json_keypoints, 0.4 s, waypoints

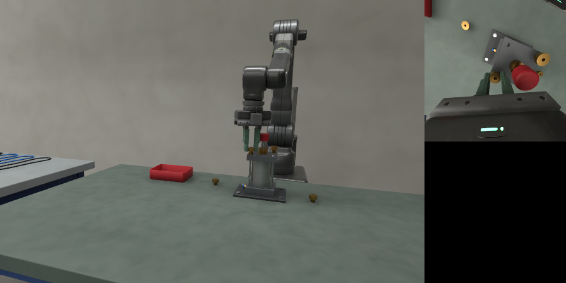R 455 -81 165, 0 0 -100, -46 89 0, 23. Base. Camera 1302 32 300, -95 -28 -14, -28 96 3
{"arm": {"points": [455.0, -80.7, 284.9, 464.4, -100.1, 165.0, 444.9, -62.0, 164.9]}, "base": [0.0, 0.0, 0.000]}

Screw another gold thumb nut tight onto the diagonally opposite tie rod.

{"arm": {"points": [454.4, -81.1, 284.2, 477.8, -98.0, 164.2, 430.3, -65.0, 164.2]}, "base": [-0.1, -0.1, 0.000]}
